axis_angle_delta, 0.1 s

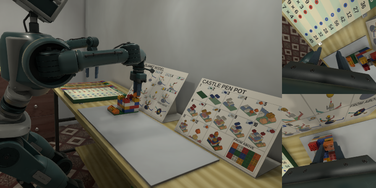R 553 -29 125, 0 0 -100, -2 -100 0, 30. L 376 232 181, 0 0 -100, 69 -72 0, 48. Base. Camera -106 -1029 441, 55 80 -26, 83 -55 8

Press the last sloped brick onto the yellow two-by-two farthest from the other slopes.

right position: 0.0 -0.1 -0.1; rotation: 0.39 -0.85 -0.36 0.1; gripper: 0.0
left position: 0.0 0.0 0.0
base: 0.0 0.0 0.0
